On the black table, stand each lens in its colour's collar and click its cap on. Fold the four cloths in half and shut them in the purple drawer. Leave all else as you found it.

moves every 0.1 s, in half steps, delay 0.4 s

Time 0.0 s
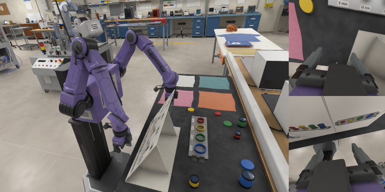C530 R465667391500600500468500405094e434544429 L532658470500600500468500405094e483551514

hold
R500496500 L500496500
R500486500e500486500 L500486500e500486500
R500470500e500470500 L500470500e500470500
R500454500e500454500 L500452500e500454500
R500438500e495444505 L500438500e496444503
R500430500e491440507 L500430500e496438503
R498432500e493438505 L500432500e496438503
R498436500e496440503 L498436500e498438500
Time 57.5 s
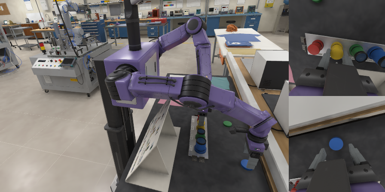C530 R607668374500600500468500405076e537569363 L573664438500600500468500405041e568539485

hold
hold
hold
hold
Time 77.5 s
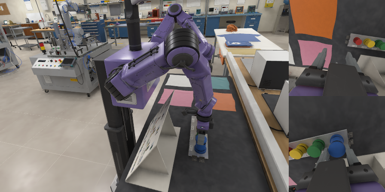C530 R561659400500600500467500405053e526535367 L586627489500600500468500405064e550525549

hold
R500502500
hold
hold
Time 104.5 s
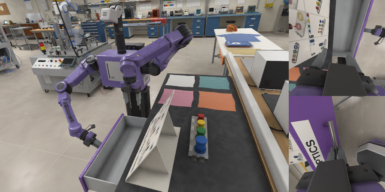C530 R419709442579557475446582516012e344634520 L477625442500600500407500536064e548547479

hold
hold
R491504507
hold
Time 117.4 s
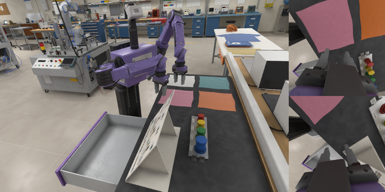C530 R521638487500600500572500430050e448586446 L556638524500600500572500430050e555535593

R498500500 B500500559
B500500553
B500500547
L500498498 B500500542
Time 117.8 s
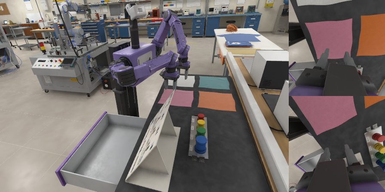C530 R538638500500600500585500447050e475586444 L565638543500600500585500447050e549535611

B500500535
R500500498 B500500528
L500500498 B500500521
B500500515
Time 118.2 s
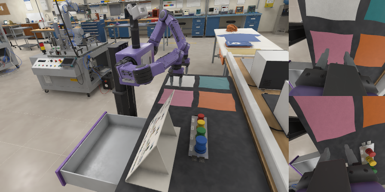C530 R548638512500600500592500461050e496586447 L568638559500600500592500461050e542535623

R498500498 B500500508
L500500498
hold
hold
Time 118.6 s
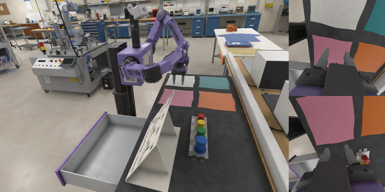C530 R553638519500600500595500469050e506586449 L569638567500600500595500469050e538535629

hold
hold
hold
Re493466505
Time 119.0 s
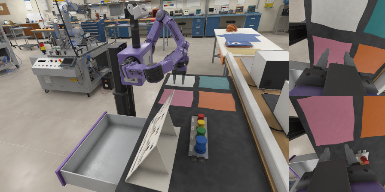C530 R554638520500600500596500471050e508586450 L569638569500600500596500471050e537535629

Re485434510
Re481406521
Re476396528
Re473392538
Re472392546
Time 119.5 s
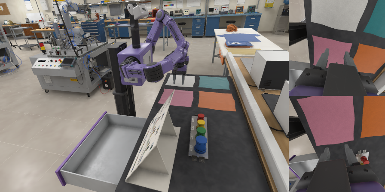C530 R554638520500600500596500471050e508585450 L569638568500600500596500471050e537535629

Re472392556
Re471394565
Re470396575
Re467402585
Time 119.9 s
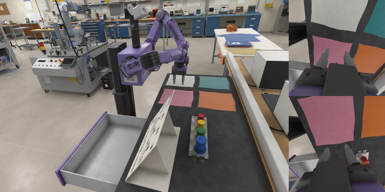C530 R554638520500600500596500471050e505570453 L569638568500600500596500471050e537535629

Re469408595
Re472424589
hold
hold
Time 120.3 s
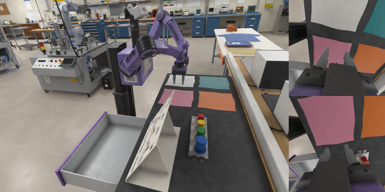C530 R554638520499600500596501471050e500554462 L569638568500600500596500471050e537535629

hold
hold
hold
hold
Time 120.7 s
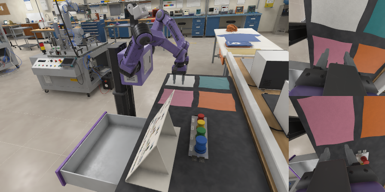C530 R554638520500600500596500471050e496542475 L569638569500600500596500471050e537535629

R491530495 L493530495
R484562488 L486562488
R479590483 L479592483
R479602479 L477602479500502500500e535524433
R477604479 L477606477e536530428
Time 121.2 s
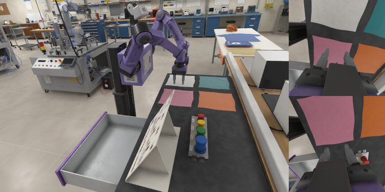C530 R554638520500600500596500471050e496541477 L569638568500600500596500471050e537535629

R475604481 L475606479e534534423
R473604482 L475606479e521534408
R475600481500502500500 L475602479e515536403
R480586485 L482586484e511534420
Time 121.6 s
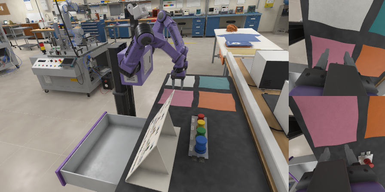C530 R551649518500600500596500470050e499543477 L567649566500600500596500470050e540537622

R489566491 L488566489e512530442
R495552497 L495552497e513526460
R498542500500500498500 L498542500e512522470
R500532500 L500532502e509518477
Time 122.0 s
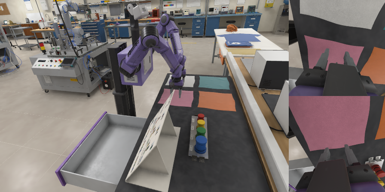C530 R548665515500600500595500470050e507547478 L563665563500600500595500470050e544542609

R500522500 L500522500
R500516500 L500516500
R500512500 L500512500
hold
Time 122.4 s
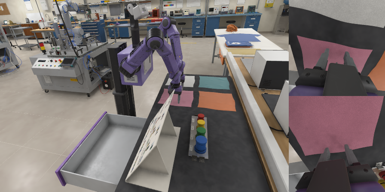C530 R546675514500600500595500470050e513550481 L562675562500600500595500470050e546547600

hold
hold
R500506500500500500494 L500506500500500500494
hold
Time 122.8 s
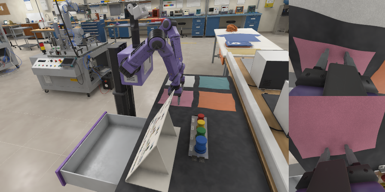C530 R546677514500600500595500470050e515551483 L562678562500600500595500470050e547548598

hold
hold
R502506500500500500496 L502506500500500500496
hold
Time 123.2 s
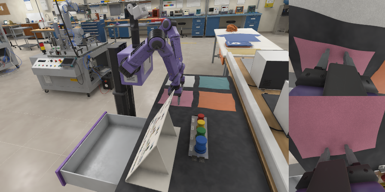C530 R546677514500600500595500470046e515551483 L562678562500600500595500470045e547548598

hold
R502506500500500500494 L502506500498500500494
hold
hold
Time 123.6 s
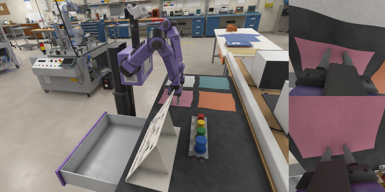C530 R546677514500600500595500470041e515551483 L562678562500600500595500470041e547548598

R502506500500500500495 L502506500500500500496
hold
hold
hold
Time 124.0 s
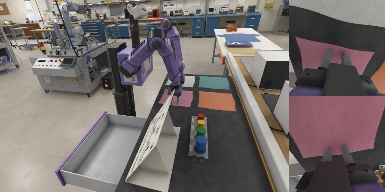C530 R546677514500600500595500470035e515551483 L561678562500600500595500470035e547548598

R502506500502500500495 L502506500500500500494
hold
hold
hold
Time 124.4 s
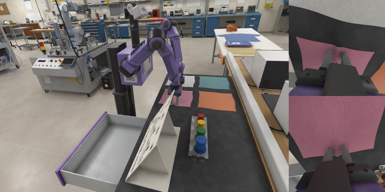C530 R546677514500600499595500470031e515551483 L561678562500600500595500470032e547548598

hold
R502506500500500500496 L502506500498500500496
hold
hold
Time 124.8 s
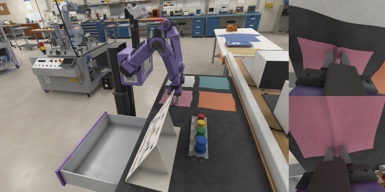C530 R546677514500600500595500470026e515551483 L561678562500600500595500470027e547548598

hold
R502506500500500500494 L504506499500500500495
hold
hold
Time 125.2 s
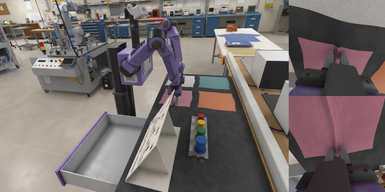C530 R546677514500600500595500470023e515551483 L561678562500600500595500470023e547548598

hold
R502506498500500500496 L502506500500500500495
hold
L502506500
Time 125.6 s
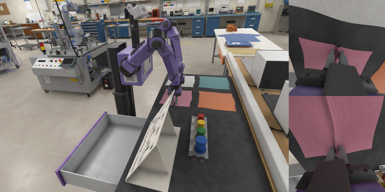C530 R546677514500600500595500470018e515551483 L561678562500600500595500470018e547548598

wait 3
R502506500500500500493 L502506500500500500493
R502506500500500500493 L502506500500500500493
L502506500500500500495
R504506497500498500495
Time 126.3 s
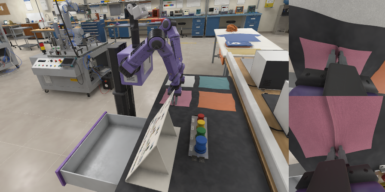C530 R546677514500600500595500469014e515551483 L561678562500600500595500470014e547548598

hold
hold
hold
hold
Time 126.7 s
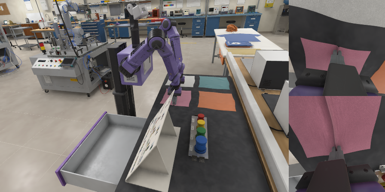C530 R546677514500600500595500469002e515551483 L562678562500600500595500470002e547548598

hold
R504506497500500500500
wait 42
R504496499 L502494500
R504484499 L502484500
R504474499 L502474500
R500466500 L500464500
R498456500 L498454500
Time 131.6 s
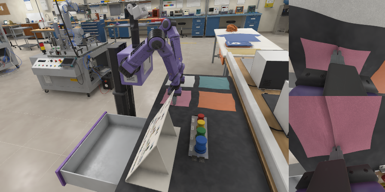C530 R546677514500600500595500470002e515551483 L562678562500600500595500470002e547548598

R498446500 L498446500
R500440500 L500440500
R500436500 L500438500
R498436500 L500436500e483474549
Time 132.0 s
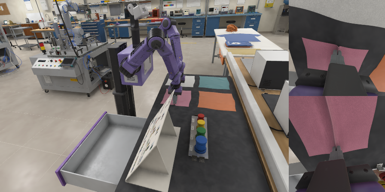C530 R547675514500600500595500470002e513550482 L562675562500600500595500470002e546546600

R498434500 L500434500
R500434500 L500434500
R500434500 L500434500
R500436500 L500436500
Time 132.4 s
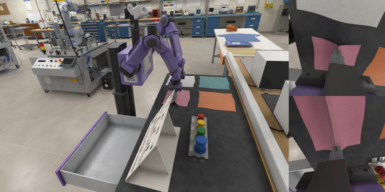C530 R547666514500600500595500470002e506546479 L562666562500600500595500470002e543542605

R500436500 L500436500
R500436500 L500436500
R500434500 L500434500e481484541
R500434500 L500434500e481486541
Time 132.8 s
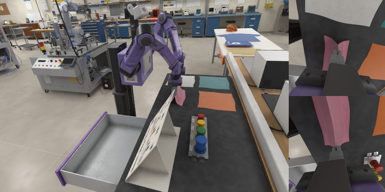C530 R546656514500600500595500470002e499543476 L562656562500600500595500470002e539538613

R500438500 L500438502
R500454500 L500454502
hold
hold
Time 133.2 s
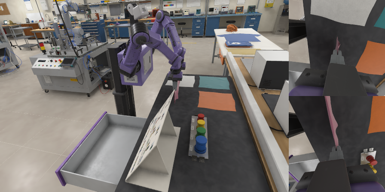C530 R546646514500600500595500470002e492541474 L562646562500600500595500470002e536535618

hold
L500500500
hold
hold
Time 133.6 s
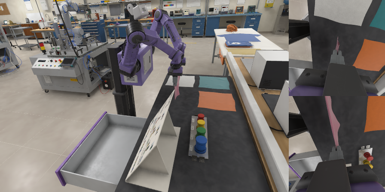C530 R546638514500600500595500470002e487539474 L562638562500600500595500470002e533533623

hold
hold
hold
hold
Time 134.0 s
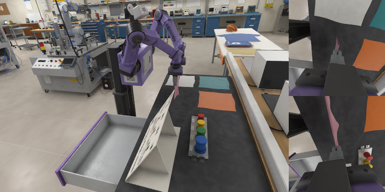C530 R546638514500600500595500470002e487539474 L562638562500600500595500470002e533533623

hold
hold
hold
hold
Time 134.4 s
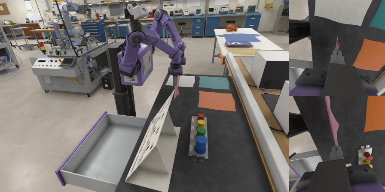C530 R546638514500600500595500470002e487539474 L562638562500600500595500470002e533533623

hold
B500500498
B500500492
B500500484
B500500476
L500500498 B500500469
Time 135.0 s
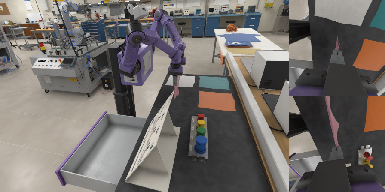C530 R546638514500600500595500470002e487539474 L562638562500600500595500470002e533533623

B500500462
R498500498 L500500498 B500500456
B500500450
L500500498500502500500 B500500444
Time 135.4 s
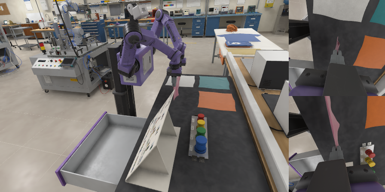C530 R543638510500600500594500465002e483539473 L561638557500600500594500465002e535533621

B500500438
R500500498500502500500 B500500432
B500500428
B500500424
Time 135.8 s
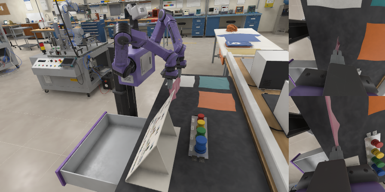C530 R534638501500600500589500454002e471539472 L558638545500600500588500453002e540533612

R498500500 B500500421
B500500417
B500500414
L498498500 B500500412
